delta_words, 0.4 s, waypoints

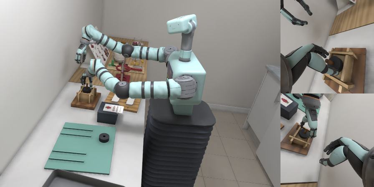R -313 623 1468, 2 99 14, -48 13 -87, 24, tips 13 21 105, 18 58 105, 4 57 105. L -249 730 1342, 1 100 1, 74 0 -68, 56, tips 15 -5 106, 18 -73 106, 3 -74 106. Base. Camera 1710, 6 48 87, 99 -13 0

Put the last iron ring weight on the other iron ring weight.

R right 0 ccw 1 open 1t501499500i500500500m499500500 L right 19 up 35 near 43 cw 6 open 12t498506498i500493499m500495499 B500500500
